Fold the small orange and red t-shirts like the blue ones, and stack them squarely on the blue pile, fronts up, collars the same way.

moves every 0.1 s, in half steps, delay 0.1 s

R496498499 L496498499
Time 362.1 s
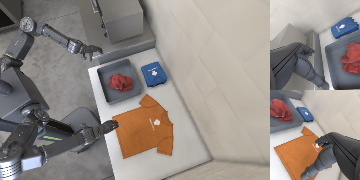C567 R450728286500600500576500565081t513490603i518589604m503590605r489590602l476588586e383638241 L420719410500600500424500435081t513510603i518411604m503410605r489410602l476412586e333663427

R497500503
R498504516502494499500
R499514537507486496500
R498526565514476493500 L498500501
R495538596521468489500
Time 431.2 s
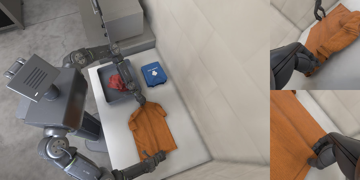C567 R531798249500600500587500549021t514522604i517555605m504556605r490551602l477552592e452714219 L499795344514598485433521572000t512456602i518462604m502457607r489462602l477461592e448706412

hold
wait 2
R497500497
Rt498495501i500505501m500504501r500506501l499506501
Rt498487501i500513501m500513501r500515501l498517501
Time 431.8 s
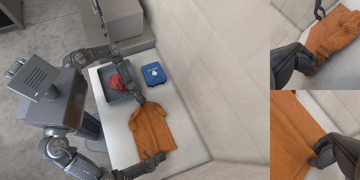C567 R531798249500600500587500549022t514522604i517556605m504557605r490552603l477553592e452714219 L499795344514598485433521571000t512456602i518462604m502457607r489462602l477461592e448706412

R497500497t499482500i500519500m500518500r500519500l498522499
Rt499483500i500517500m500516500r500519499l499518498
Rt499487499i500513499m500512499l502510498
Rt498490499i500508499m499507500
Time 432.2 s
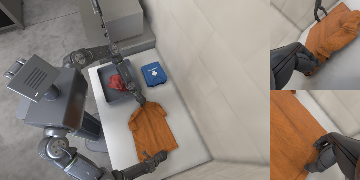C567 R531798249500600500587500549055t514506605i518574606m504574605r490572603l475576592e452714219 L499795344514598485433521572000t512456602i518462604m502457607r489462602l477461592e448706412

Rm499505500
Ri500500499
Rt499501500i500498500r500499500l500499501
Rt501513501i500493501m500497500r500496500l500496501
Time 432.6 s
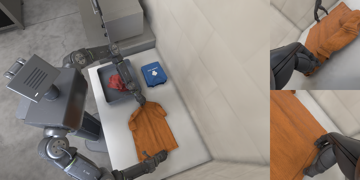C567 R531798249500600500587500549067t512499604i518579605m504579605r490576602l477577591e451714219 L499795344514598485433521572000t512456602i518462604m502457607r489462602l477461592e448706412

Rt501523500i500489501m500493500
Rt501524498i500488500m500492500r500497500
Rt501515498m500493500r500495500l500496500
Ri500493500m500492500r500491500l500491500
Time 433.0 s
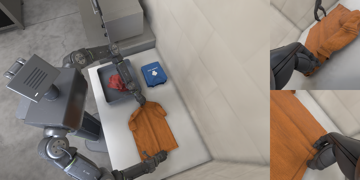C567 R531798249500600500587500549036t513521604i518568605m504572605r490572602l477573592e451714219 L499795344514598485433521571000t512456602i518462604m502457607r489462602l477461592e448706412

Rt500500501m500493500r500490500l500490500
Rt499498501i500496500m500494500r500492500l500493500
Rr500494500l500495500
Ri500498499m500497500r500496500l500496500
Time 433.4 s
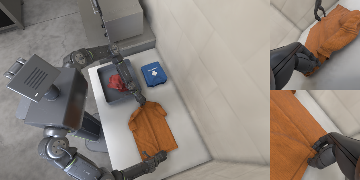C567 R531798249500600500587500549028t513523604i518563605m504564605r490560602l477562592e451714219 L500795344514598485433521571000t512456602i518462604m502457607r489462602l477461592e448706412

R496498499t500498500i500498500r500497500
R496484499l500498500
R494466501t500498500
R489440503r500499500e490472456
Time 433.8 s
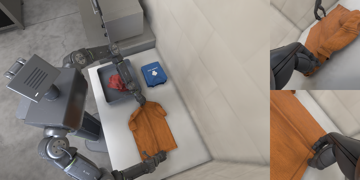C567 R531796249500600500587500549028t513521604i518561605m504562605r490557602l477559592e451713217 L500795344514598485433521572000t512456602i518462604m502457607r489462602l477461592e448706412

R479422509500498500500t500494501i500503500m499502501r500507500l500507500
R462416520500494500500t500489501i500508500m499507501r500512500l500512500
R445424530500490500500t500485500i500513500m500512500r500513500l500516499
R430436541500486500500t500487500i500512500m500511500r500513500l500512499
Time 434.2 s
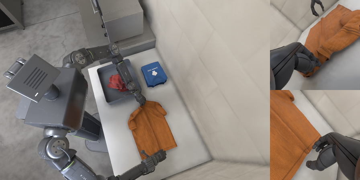C567 R527786250500600500586500551040t513513605i518566605m503566606r490566602l477568592e448709211 L500795344514598485433521572000t512456602i518463604m502457607r489462602l477461592e448706412

R422446549500486500500t500492500i500507500
R417458554502486500500
R416464556502488500500
R414472557501488502500
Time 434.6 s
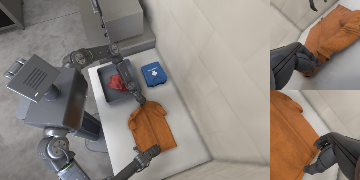C567 R515777258501600500582500557060t513503605i518575605m503575605r490576602l477577591e440707202 L499795344514598485433521571000t512456602i518463604m502457607r489462602l477461592e448706412

R412476557500488502500
R412482559500488502500
R412488559500486500500
R411494561502482500500
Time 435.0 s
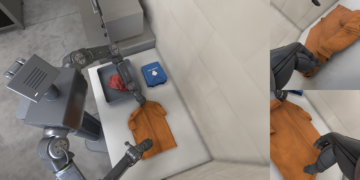C567 R503774266500600499579500562060t513503605i518575605m503575605r490576602l477577591e436708200 L500795344514598485433521572000t512456602i518463604m502457607r489462602l477461592e448706412

R411498561502480500500
R411502561502478500500
R416504558500476500500
R426506550500480500500
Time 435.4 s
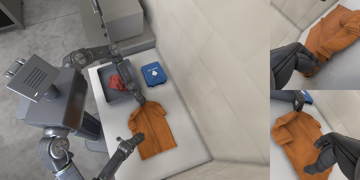C567 R489774276500600500572500570060t513503605i518575605m503575605r490576602l477577591e432710200 L500795344514598485433521571000t512456602i518463604m502457607r489462602l477461592e448706412

R443506540500484500500
R463506526
R480502514500494500500
hold
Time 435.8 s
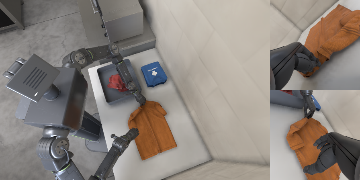C567 R481775282500600500566500575060t513503605i518575605m503575605r490576602l477577591e429712202 L499795344514598485433521571000t512456602i518463604m502457607r489462602l477461592e448706412

hold
hold
R501502506500502500500t500502500i500498500m500497500r500498500l500496501
R502506515500506500500t500508500i500492500m500492500r500492500l500490501
R507512529500510500500t500512500i500488500m500488500r500489500l500489500
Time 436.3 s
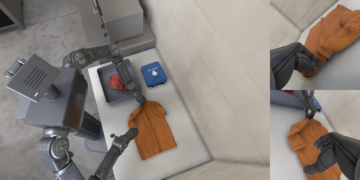C567 R481775282500600500565500576059t513503605i518575605m503575605r490576602l477576591e429713202 L500795344514598485433521572000t512456602i518463604m502457607r489462602l477461592e448706412

R511518540500514500500t500511500i500490500m500495500r500490500l500497500e509532537
R512522544500518500500t500504500i500495500m500495500r500495500l500497500
R513526547500518500500t500503500i500498500r500497500
R512528544500520500500t500507499i500495499m500496499
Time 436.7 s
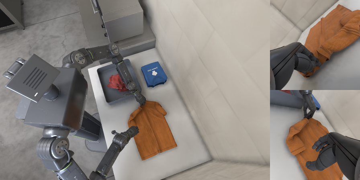C567 R482778287500600500570500571037t513514605i518563605m503565606r490564603l477567592e430717207 L499795344514598485433521571000t512456602i518463604m502457607r489462602l477461592e448706412

R512532542500520500500t500501500i500499500m500499500
R509536537500522500500t500499500
R510538535500520498500t500498500
R509542531500520498500
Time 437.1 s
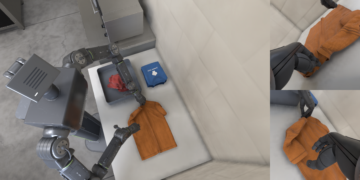C567 R485783295499600500578501562033t513516605i518562605m503563605r490563603l477565592e429725217 L500795344514598485433521571000t512456602i518463604m502457607r489462602l477461592e448706412

R507544529500516498500
R506548524500514500500
R505548520500510500500
R505544514500508500500
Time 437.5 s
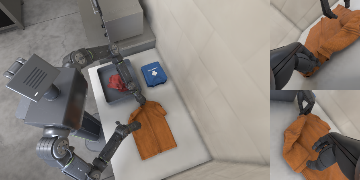C567 R486791299500600500583500555033t513516604i518562605m503563605r490563603l477565592e428729225 L500795344514598485433521571000t512456602i518463604m502457607r489462602l477461592e448706412

R502534509500506498500
R499522504
hold
hold
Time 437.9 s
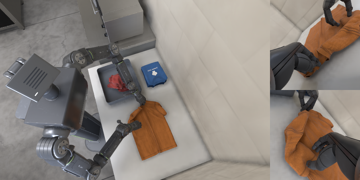C567 R487796300500600500585500553033t513516604i518562605m503563605r490563603l477565592e427731228 L500795344514598485433521571000t512456602i518463604m502457607r489462602l477461592e448706412

hold
hold
Rt500503500i500496500m500496500r500496500l500498500
Rt500505500i500495500m500494500r500494500l500497500
Ri500494500r500494500l500496500
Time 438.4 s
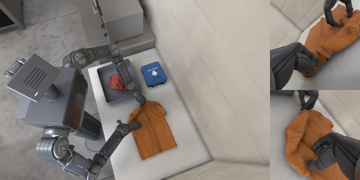C567 R487796300500600500585500552028t513518604i518559605m503560606r490559603l477563592e427731228 L500795344514598485433521571000t512456602i518463604m502457607r489462602l477461592e448706412

Rt500504500i500494500m500494500r500494500l500496500
Rt500504500i500494500m500494500r500494500l500496500
Rt500504500i500494500m500494500r500494500l500495500
Rt500504500i500494500m500494500r500494499l500495500
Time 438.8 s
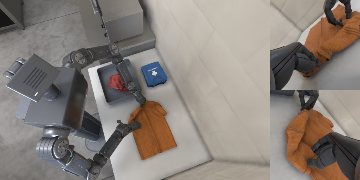C567 R487796300500600500585500552016t513523604i518552606m503552606r490552603l476558592e427731228 L500795344514598485433521571000t512456602i518463604m502457607r489462602l477461592e448706412

Rt500504500i500494500m500494500r500494499l500494500
Rt500504500i500494500m500494500r500494500l500494500
Rt500505500i500493500m500494500l501494500
Rt500505500i500493499m500494500r500495500l501494500
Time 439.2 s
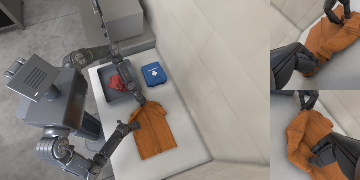C567 R487796300500600500585500552005t513527605i518545606m503545606r490545602l476550592e427731228 L500795344514598485433521571000t512456602i518463604m502457607r489462602l477461592e448706412

Rt500506500i500493498m500494499r500494500l500494500
Rt500507499m500494499l500494499
Rt500504499i499497499m500498499r500496500l500493499
Rt502525490i497486494m501492496
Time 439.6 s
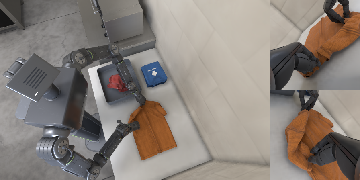C567 R487796300500600500585500552001t513528606i519542605m503542607r489540603l477544592e427731228 L499795344514598485433521571000t512456602i518463604m502457607r489462602l477461592e448706412

Rt506541476i496477487m502487492
Rt509549464i495472482m502483490
hold
Rm502483489
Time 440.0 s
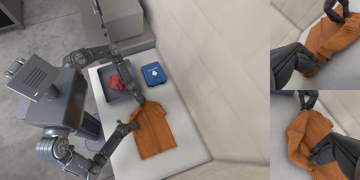C567 R487796300500600500585500552000t513530605i518541605m503542607r489538602l477540591e427731228 L500795344514598485433521571000t512456602i518463604m502457607r489462602l477461592e448706412

Ri495471481m502482489
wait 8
R496486499
R494474499
R492462500
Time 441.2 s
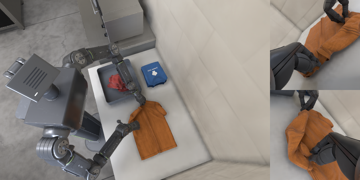C567 R486795300500600500585500552000t513530605i518541605m503542607r489538602l477540591e427731227 L500795344514598485433521571000t512456602i518463604m502457607r489462602l477461592e448706412

R492460500t508548464
R494470501
R496482499
hold
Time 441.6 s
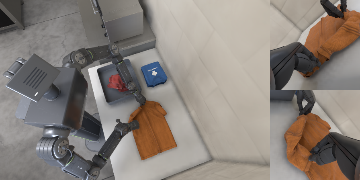C567 R486790301500600500585500552000t513530605i518541605m503542607r489538602l477540591e427730226 L499795344514598485433521571000t512456602i518463604m502457607r489462602l477461592e448706412

hold
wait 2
R498498500
R494490501
R491478502
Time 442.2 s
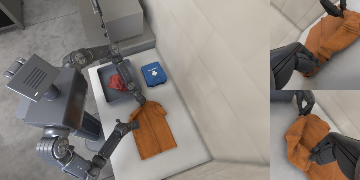C567 R486790301500600500585500552000t513530605i518541605m503542607r489538602l477540591e427730226 L500795344514598485433521571000t512456602i518463604m502457607r489462602l477461592e448706412

R484464504
R480452507500498500500
R472446512e503494488
R468446513500496500500e501496488
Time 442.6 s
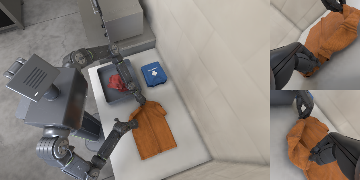C567 R484784301500600500585500553000t513530605i518541605m503542607r489538602l477540591e426730225 L500795344514598485433521571000t512456602i518463604m502457607r489462602l477461592e448706412

R459454515500496500500
R453464517500494500500
R445478522500494502500
R440488525500494502500
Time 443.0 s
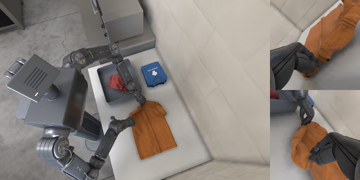C567 R477777304500600500584500555000t513530605i518541605m503542607r489538602l477540591e424730223 L500795344514598485433521571000t512456602i518463604m502457607r489462602l477461592e448706412

R440496526500494500500
R440500526500494500500
R439504524500492500500
R437504522
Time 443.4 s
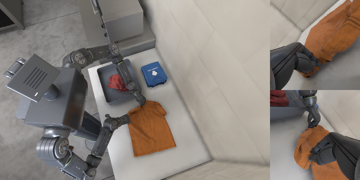C567 R469777308500600500582500557000t513530605i518541605m503542607r489538602l477540591e421731225 L499795344514598485433521571000t512456602i518463603m502457607r489462602l477461592e448706412

R436508517502492500500
R435510513502492499500
R439520506 Li496522485
R442528500503494497500e466496488
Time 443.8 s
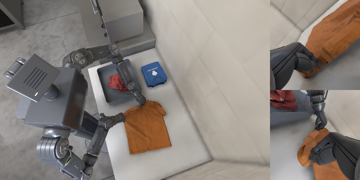C567 R459778311500600500580500561000t513530605i518541605m503542607r489538602l477540591e416732225 L500795344514598485433521571000t512455601i518465602m502456607r489462602l477461592e448706412

R446536493503496497500e467494484 Lt509465470
R451544490505496495500
R458548486506496493500
R464552481506496491500
